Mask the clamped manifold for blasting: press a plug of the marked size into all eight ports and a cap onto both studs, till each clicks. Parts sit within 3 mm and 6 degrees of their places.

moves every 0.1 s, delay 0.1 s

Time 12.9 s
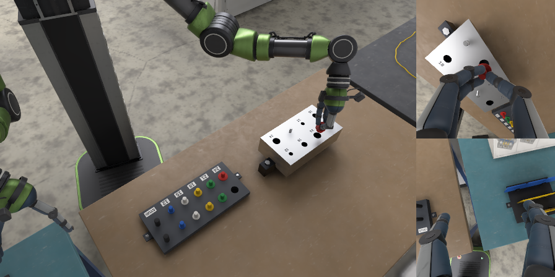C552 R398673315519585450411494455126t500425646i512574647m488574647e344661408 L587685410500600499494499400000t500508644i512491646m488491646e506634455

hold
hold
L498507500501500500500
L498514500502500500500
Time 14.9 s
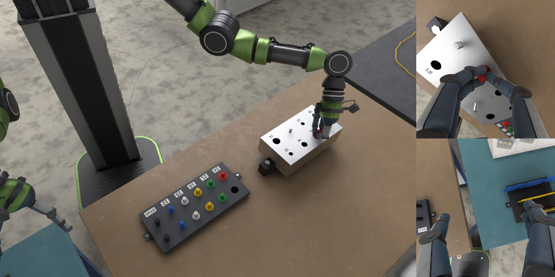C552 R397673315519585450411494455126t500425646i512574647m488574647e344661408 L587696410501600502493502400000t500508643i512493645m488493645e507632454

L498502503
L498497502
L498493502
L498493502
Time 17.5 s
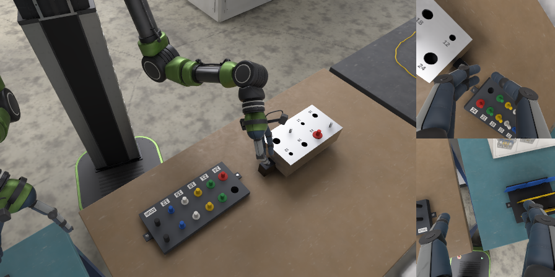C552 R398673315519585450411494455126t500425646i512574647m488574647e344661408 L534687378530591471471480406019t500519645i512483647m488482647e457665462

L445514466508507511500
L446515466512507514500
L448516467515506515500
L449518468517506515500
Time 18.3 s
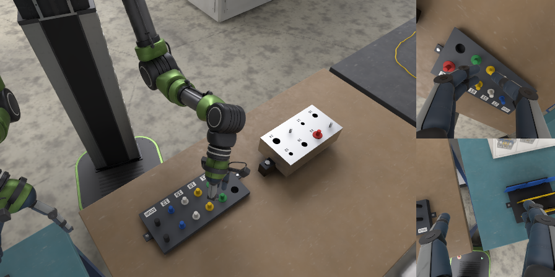C552 R398673315519585450411494455126t500425646i512574647m488574647e344661408 L501700358502600497462498407019t500519645i512483647m488482647e458660446

L487518494
hold
hold
hold
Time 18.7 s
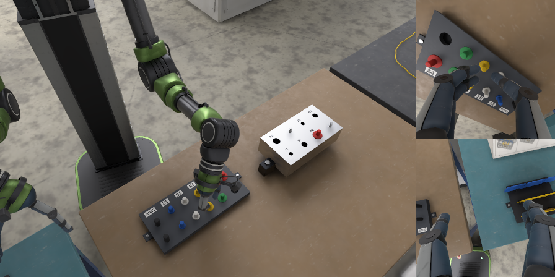C552 R398673315519585450411494455126t500425646i512574647m488574647e344661408 L497705356500600500461500408019t500519645i512483647m488482647e458660445

hold
L499511500
L499522500500501500500t500497500i500502500m500503500
L498527500t500497499i500502499m500502499
L499523501t500498500i500502500m500502500
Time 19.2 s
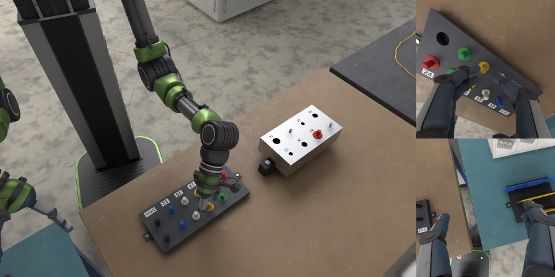C552 R398673315519585450411494455126t500425646i512574647m488574647e344661408 L497709356500600500461500408017t500518645i512483647m488483647e457660445

L499515501t500498499i500502499m500502499
Lt500500501i500501501m500501501
Lt500498500i500501500m500501500
Li500502501m500502501
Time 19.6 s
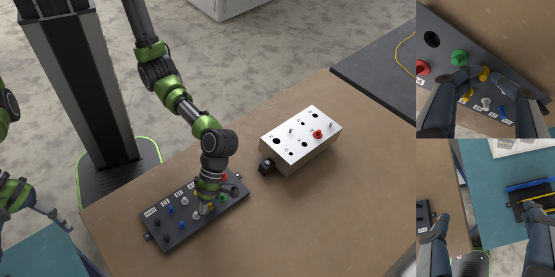C552 R398673315519585450411494455126t500425646i512574647m488574647e344661408 L497715356500600500460500408014t500516645i512485646m488485646e457660445

Lt500495500i500505500m500505500
hold
Lt500496500i500505500m500505500
Lt500495500i500505500m500505500
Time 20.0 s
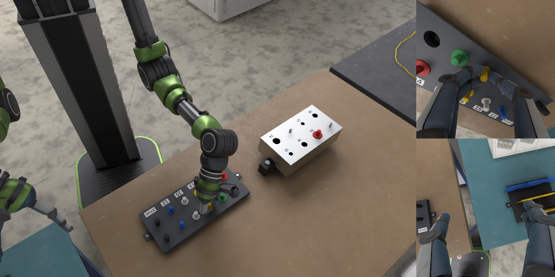C552 R398673315519585450411494455126t500425646i512574647m488574647e344661408 L497714356500600500460500408005t500511646i512489647m488490647e457660445

Lt500501500i500505500m500505500
Lt500499499i500501499m500501499
Lt500496498i500503498m500503498
Lt500493497i500503498m500503498
hold
Li500504499
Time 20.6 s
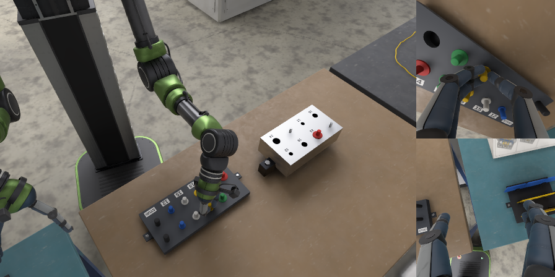C552 R398673315519585450411494455126t500425646i512574647m488574647e344661408 L497715356500600500460500408002t500510645i512490646m488491646e457660445

hold
hold
L502484502500499500500
L506470504499499499500
L519457512495498497500
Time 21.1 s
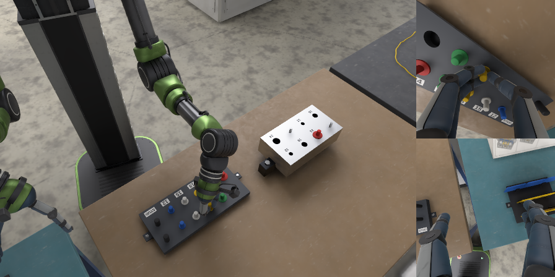C552 R398673315519585450411494455126t500425646i512574647m488574647e344661408 L497712356500600500461500408002t500510645i512490647m488491646e457660446

L531454521490497494500
L541457529485496490500
L547462532482496487500
L549468534482495485500
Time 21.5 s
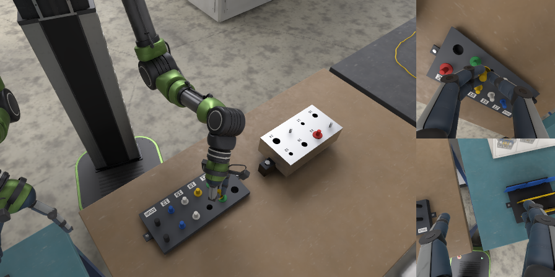C552 R398673315519585450411494455126t500425646i512574647m488574647e344661408 L508698362508599488464491407002t500510645i512490647m488491646e457663453

L551472535483495484500
L554474536486494485500
L557475536490493488500
L559476536497493493500
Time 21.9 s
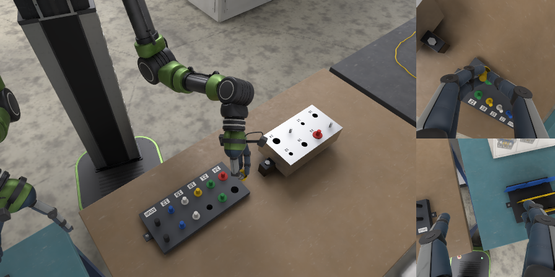C552 R398673315519585450411494455126t500425646i512574647m488574647e344661408 L526689373525592471467480408002t500510645i512490647m488491646e456665461

L560478536503493498500
L561480536509493505500
L560483535513494511500t500496499i500505498m500504499
L559485534515494515500
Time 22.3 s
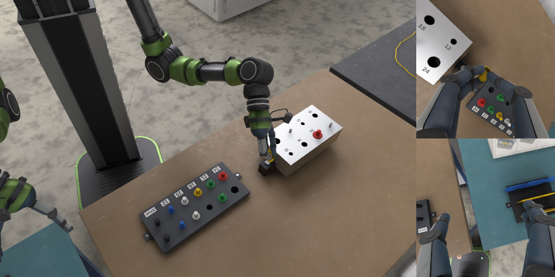C552 R398673315519585450411494455126t500425646i512574647m488574647e344661408 L543683383529592474473482406002t500510645i512490647m488491646e464662460

L558488533516495517500
L558493534515495518500
L556500533513496517500
L543510527509496513500
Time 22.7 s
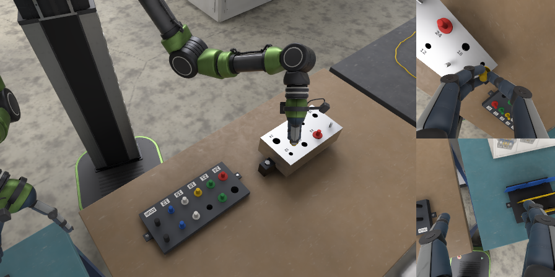C552 R398673315519585450411494455126t500425646i512574647m488574647e344661408 L565680395510599494481495402002t500510645i512491647m488491646e491647452

L526517518505497508500
L511515509
hold
hold
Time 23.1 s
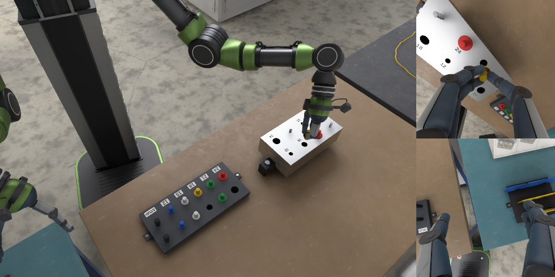C552 R398673315519585450411494455126t500425646i512574647m488574647e344661408 L574685401500600500485500401002t500510645i512491647m488491646e498641452

hold
hold
hold
L499509501
L499518501501500500500
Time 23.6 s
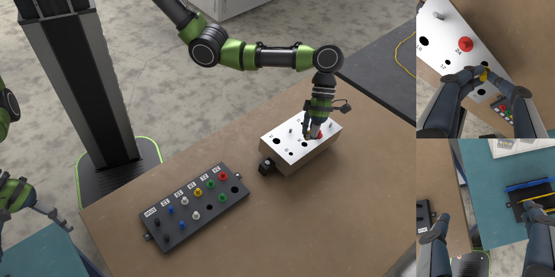C552 R398673315519585450411494455126t500425646i512574647m488574647e344661408 L575685401500600500485500401002t500510645i512491647m488491646e498641452

L498522501
L498519501
L498515501
L499512501
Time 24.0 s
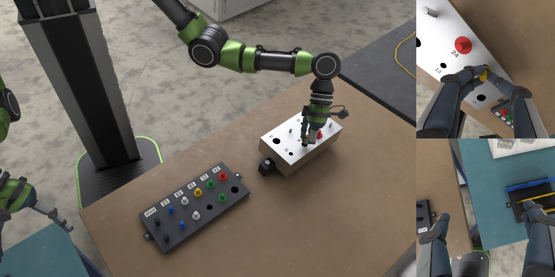C552 R398673315519585450411494455126t500425646i512574647m488574647e344661408 L574692401500600501485501401002t500510645i512491647m488491646e497641452

L499508501
hold
hold
hold
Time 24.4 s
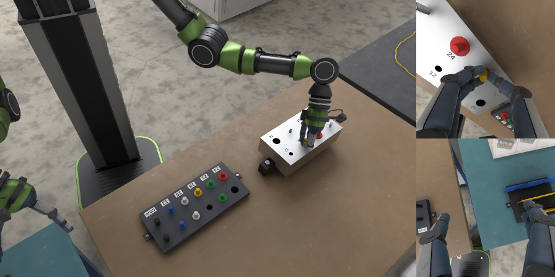C552 R398673315519585450411494455126t500425646i512574647m488574647e344661408 L574695401500600501485501401002t500510645i512491646m488492646e497641452

L499504501t500493497i500506497m500504498
L499508501m500505498
L499512501
L498514501t500492496i500505498m500505498
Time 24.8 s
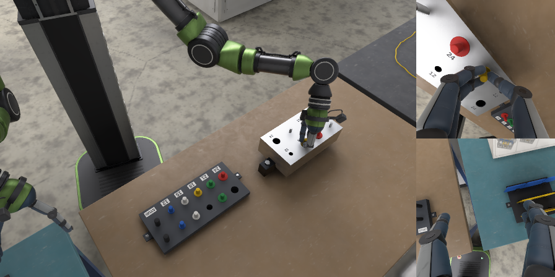C552 R397673315519585450411494455126t500425646i512574647m488574647e344661408 L574695401500600501485501401001t500510645i512492645m488492646e498641452

L498515501t500492497
L499514501
L499509501
L499504501
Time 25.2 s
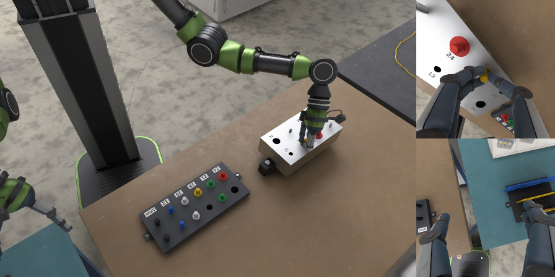C552 R397673315519585450411494455126t500425646i512574647m488574647e344661408 L574696401501600501485501401001t500510645i512492645m488493645e498641452

L499498501
L499494501
hold
L499494502
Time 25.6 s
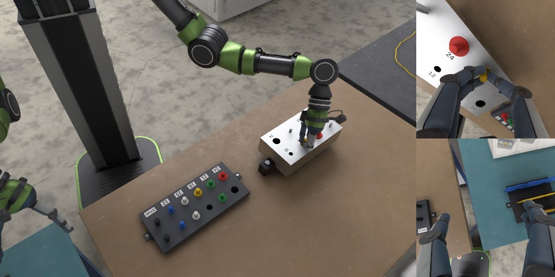C552 R398673315519585450411494455126t500425646i512574647m488574647e344661408 L574695401500600501485501401001t500510645i512491646m488492646e497641452

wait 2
L499495501
hold
Lt500493497i500504499m500503499
L499494501t500499499i500499500m500498500
L499487501t500506500i500493501m500492501
L498475501t500508500i500491500m500491500
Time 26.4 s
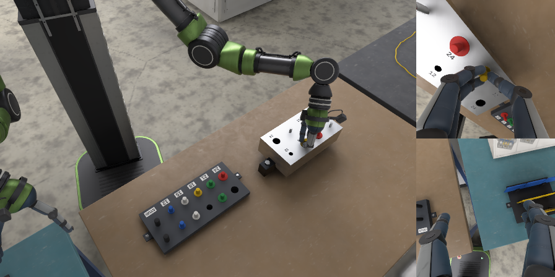C552 R398673315519585450411494455126t500425646i512574647m488574647e344661408 L574695401500600501485501401003t500511645i512491646m488491646e497641452

L489468495498501498500t500508500i500491500m500491500
L473468485496502495500t500505500i500495500m500495500
L458475476493503490500t500502500i500498500
L446484470490503486500
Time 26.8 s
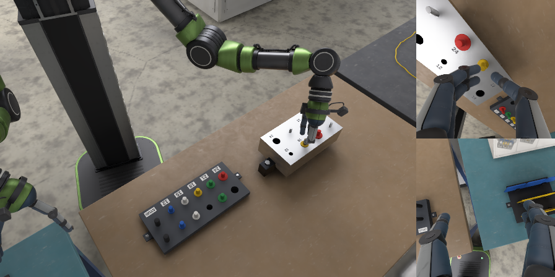C552 R398673315519585450411493455126t500425646i512574647m488574647e344661408 L570685398503600498484499401020t500519645i512482646m488482646e492646452

L441491468487503483500
L439497468485504482500
L439500467484504483500
L438504466485505486500
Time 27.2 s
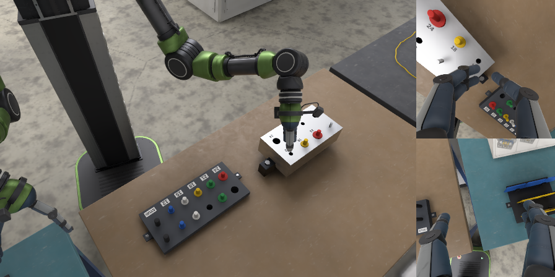C552 R398673315519585450411494455126t500425646i512574647m488574647e344661408 L552682387522596484478488403020t500519645i512482646m488482646e471659457

L437506464487505491500
L437507464490506496500
L437508463493506500500
L438510463496506502500
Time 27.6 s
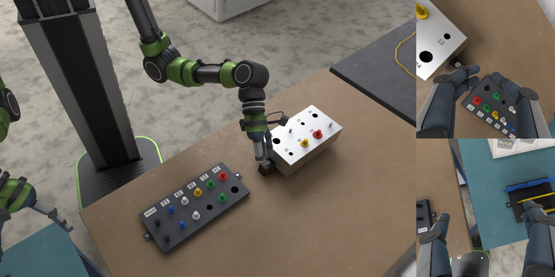C552 R398673315519585450411494455126t500425646i512574647m488574647e344661408 L532684375530590469471478407020t500519645i512482646m488482646e456665461

L438512463498506504500
L438512463500506506500
L440513463504506508500
L441514463510506511500
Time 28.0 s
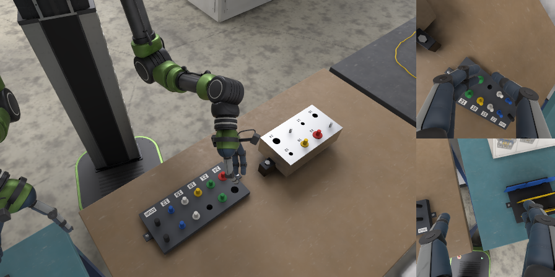C552 R398673315519585450411494455126t500425646i512574647m488574647e344661408 L512688363523591466467475409020t500519645i512482646m488482646e451666460

L443515463515505512500
L444516464519505513500
L446519465520504512500
L446522465519504510500
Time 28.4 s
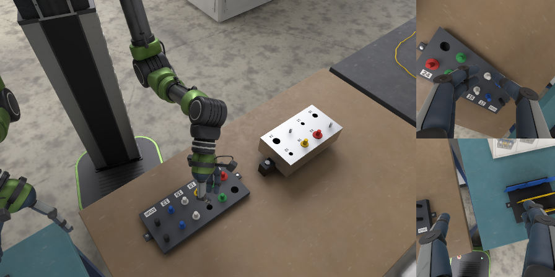C552 R398673315519585450411494455126t500425646i512574647m488574647e344661408 L493694351509598482464486408020t500519645i512482646m488482646e453662448

L452525470516503507500
L464527479511503505500
L478523488506502503500
hold
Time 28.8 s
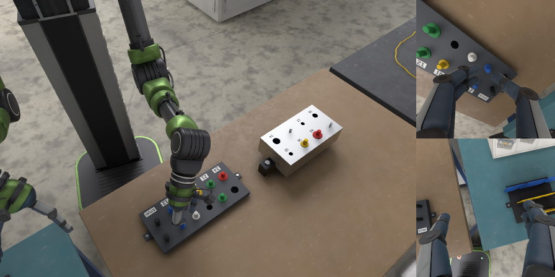C552 R398673315519585450411494455126t500425646i512574647m488574647e344661408 L479703342501600499461499408020t500519645i512482646m488482646e452658438

L496506499
hold
hold
hold
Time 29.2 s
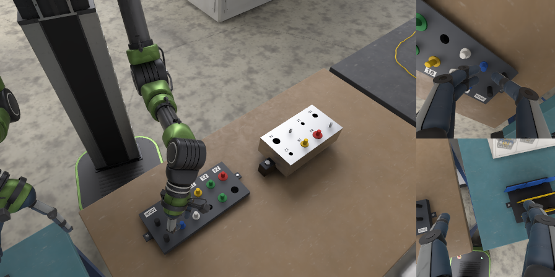C552 R398673315519585450411494455126t500425646i512574647m488574647e344661408 L477705341500600500461500408020t500519645i512482646m488482646e452658438

L500511501
L500522501t500497500i500503500m500503500
L500526501i500502500m500501500
L499523501i500503500m500502500
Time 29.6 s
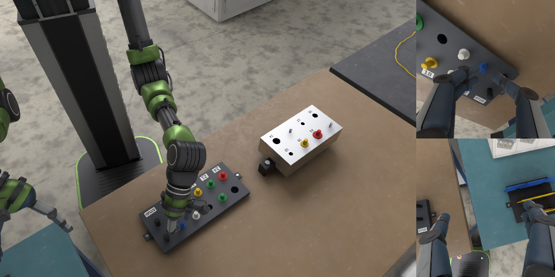C552 R398673315519585450411494455126t500425646i512574647m488574647e344661408 L477708341500600500460500408019t500519645i512482646m488482646e452658438

L499514501t500498500
Lt500495498i500504499m500504499
Lt500499500i500501500m500501500
Lt500497500i500503500m500503500
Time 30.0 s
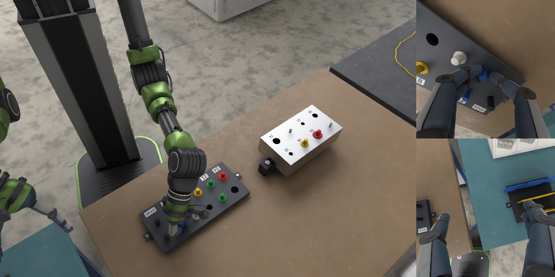C552 R398673315519585450411494455126t500425646i512574647m488574647e344661408 L477714341500600500460500408011t500514644i512486646m488485646e452658438

Lt500498501i500503501m500503501
Lt500497501i500504501m500504501
Lt500496500i500505500m500504500
Lt500495500i500501500m500505500
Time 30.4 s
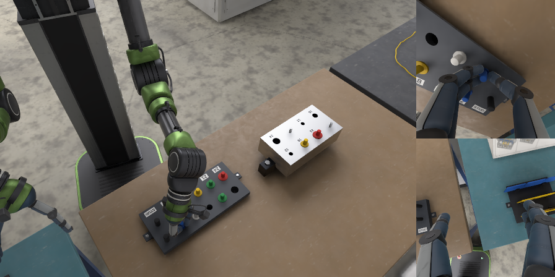C552 R398673315519585450411494455126t500425646i512574647m488574647e344661408 L477714341500600500460500408006t500511646i512489647m488488647e452658438

Lt500499500i500502499m500501499
Lt500497498i500504498m500504498
Lt500496498i500505498m500505498
Lt500497498i500504499m500503499
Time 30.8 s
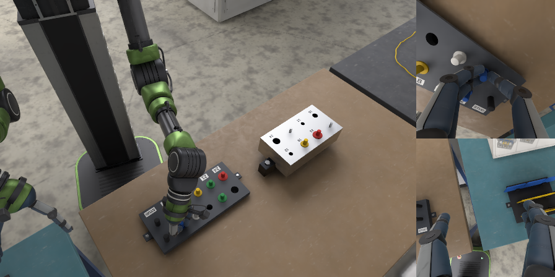C552 R398673315519585450411494455126t500425646i512574647m488574647e344661408 L477715341500600500460500408003t500510645i512490646m488490646e452658438

Lt500497499m500503499
hold
hold
L501486502
L505473504499499499500
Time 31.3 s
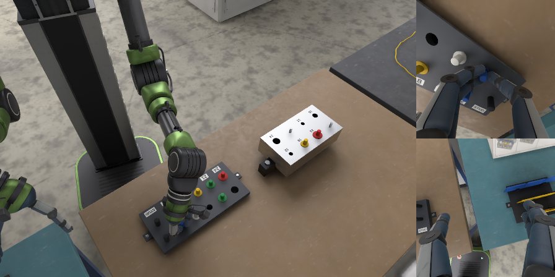C552 R398673315519585450411494455126t500425646i512574647m488574647e344661408 L477714341500600500460500408003t500510645i512491647m488490646e452658438

L517461512495499498500
L531459521490498496500
L541462529485498494500
L547467533482498491500t500496499i500504499m500503499
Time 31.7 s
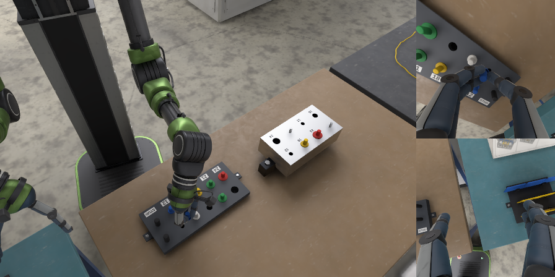C552 R398673315519585450411494455126t500425646i512574647m488574647e344661408 L485701346504599491462493408003t500510645i512491647m488490646e453661445

L549472534481497489500t500495498i500504498m500504499
L551476535481497488500
L552478535483496487500i500504498
L554480536487496488500
